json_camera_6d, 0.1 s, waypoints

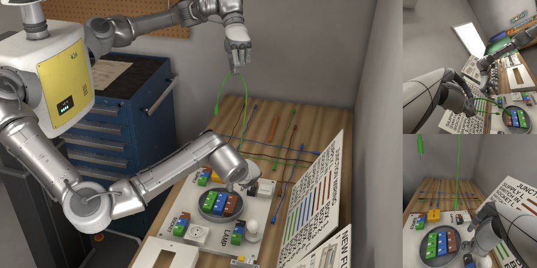R 104 153 1204, -20 62 76, 79 -35 50, 14, tips 15 30 134, 16 71 136, 7 47 80, -11 43 71. L 103 -184 1222, 4 94 34, -21 -33 92, 0, tips 19 -46 123, 22 -59 124, 7 -49 68, -11 -47 60. Base. Camera 966, -3 -83 -56
{"right": {"position": [0.104, 0.153, 1.204], "rotation": [-0.577, -0.699, 0.423, 0.793, -0.354, 0.496], "gripper": 0.014, "thumb": [0.015, 0.030, 0.134], "index": [0.016, 0.071, 0.136], "middle": [0.007, 0.047, 0.080], "ring": [-0.011, 0.043, 0.071]}, "left": {"position": [0.103, -0.184, 1.222], "rotation": [-0.976, 0.111, -0.188, -0.214, -0.325, 0.921], "gripper": 0.000, "thumb": [0.019, -0.046, 0.123], "index": [0.022, -0.059, 0.124], "middle": [0.007, -0.049, 0.068], "ring": [-0.011, -0.047, 0.060]}, "base": [0.000, 0.000, 0.000]}

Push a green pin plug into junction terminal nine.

{"right": {"position": [0.105, 0.153, 1.207], "rotation": [-0.578, -0.695, 0.428, 0.794, -0.357, 0.492], "gripper": 0.014, "thumb": [0.015, 0.029, 0.134], "index": [0.016, 0.072, 0.136], "middle": [0.007, 0.047, 0.080], "ring": [-0.011, 0.044, 0.071]}, "left": {"position": [0.069, -0.146, 1.161], "rotation": [-0.999, 0.026, -0.037, -0.043, -0.284, 0.958], "gripper": 0.000, "thumb": [0.020, -0.063, 0.115], "index": [0.022, -0.043, 0.116], "middle": [0.007, -0.048, 0.068], "ring": [-0.011, -0.047, 0.060]}, "base": [0.000, 0.000, -0.001]}
